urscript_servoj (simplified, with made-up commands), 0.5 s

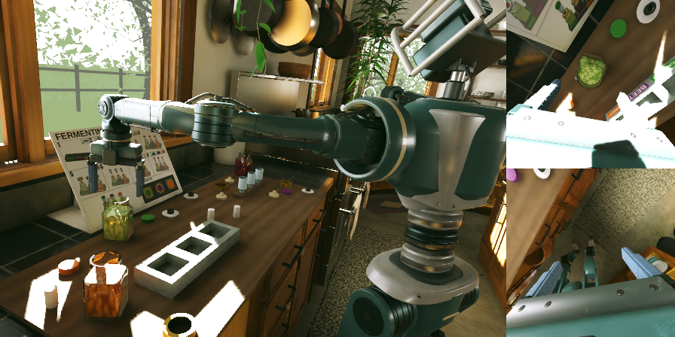R joints 104 55 -88 123 -76 97 -111, 365 -202 254, 0 0 -100, 0 -100 0, 110. L joints 98 76 -104 49 -85 87 -54, 397 684 158, 0 0 -100, -44 -90 0, 104. Torso joints 506. Base. Camera -431 744 476, 84 -46 -28, -44 -89 11
right: servoj([1.8179, 0.9614, -1.5302, 2.1398, -1.3186, 1.6963, -1.9433])
right: rq_move(0)
left: servoj([1.7190, 1.3337, -1.8118, 0.8567, -1.4868, 1.5207, -0.9371])
left: rq_move(14)
set_torso([0.506])
set_base([0.000, 0.000, 0.0000])

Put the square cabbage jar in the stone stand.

right: servoj([1.8176, 0.9594, -1.5309, 2.1375, -1.3188, 1.6971, -1.9436])
left: servoj([1.7187, 1.3337, -1.8113, 0.8563, -1.4860, 1.5191, -0.9374])
set_base([0.002, 0.003, -0.0175])
